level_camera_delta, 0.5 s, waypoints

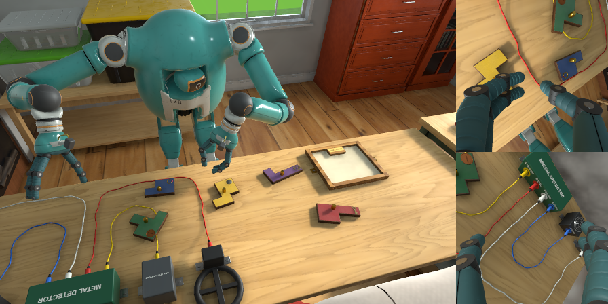R -456 596 515, 7 84 -54, -41 -47 -78, 126, tips 0 -75 146, 12 74 147, -12 74 147. L -53 676 675, -40 89 -20, -90 -34 27, 21, tips 0 20 145, 12 -18 146, -12 -18 146. Base. Camera 1537, 0 67 74, 100 -1 0

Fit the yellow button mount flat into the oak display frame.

R421532500498509520500 L548564490503485458502t500501500i500499500m500499500 B500500500
